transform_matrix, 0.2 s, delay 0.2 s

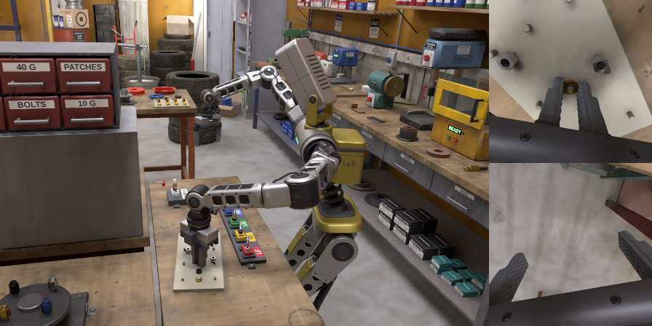R 478 -355 132, 0 0 -100, 75 66 0, 110. L 429 437 24, 0 1 -100, -78 63 0, 18. Base. Camera 307 1503 757, 0 -93 -36, -100 -1 4
right matrix: -0.662 0.749 0.002 0.478 0.749 0.662 0.002 -0.355 0.000 0.003 -1.000 0.132; gripper: 0.110
left matrix: -0.626 -0.780 -0.002 0.429 -0.780 0.626 0.005 0.437 -0.003 0.005 -1.000 0.024; gripper: 0.018
base: 0.000 0.000 0.000

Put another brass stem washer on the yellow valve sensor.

left matrix: -0.626 -0.780 -0.001 0.420 -0.780 0.626 0.006 0.425 -0.004 0.005 -1.000 0.067; gripper: 0.000
